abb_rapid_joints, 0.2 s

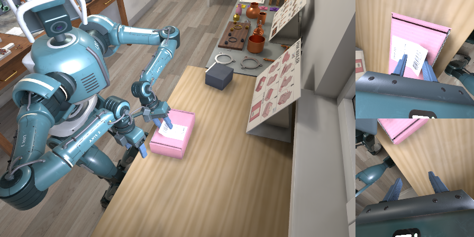R joints 96 65 -90 134 91 -91 2, 345 -228 171, 10 0 -100, 91 -39 9, 70. L joints 88 9 -100 110 64 -85 11, 396 -41 93, 36 -2 -93, -93 4 -36, 38. Torso joints 331. Base. Camera 637 -658 862, -19 65 -74, 97 23 -5
T_ROB_R: MoveAbsJ [96.3,64.6,-89.7,133.7,90.9,-90.6,2.3], vmax, fine, tool0;
T_ROB_R: g_MoveTo 69.6;
T_ROB_L: MoveAbsJ [88.4,8.9,-99.8,109.6,63.9,-84.8,11.5], vmax, fine, tool0;
T_ROB_L: g_MoveTo 38.4;
Set_torso [331.1];
Set_base [0.0,0.0,0.0];

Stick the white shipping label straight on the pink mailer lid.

T_ROB_L: MoveAbsJ [87.5,9.4,-96.7,104.8,72.3,-84.4,4.7], vmax, fine, tool0;
T_ROB_L: g_MoveTo 76.4;
